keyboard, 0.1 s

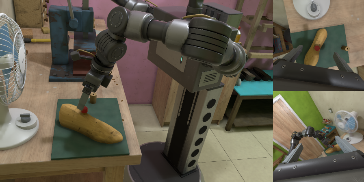R -74 175 1012, -10 15 -98, -93 35 14, 110. L -113 479 704, -33 94 6, 20 1 98, 105. Camera 623, 6 53 85, 99 -11 0

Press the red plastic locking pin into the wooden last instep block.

L> d14 r10 w4 z5
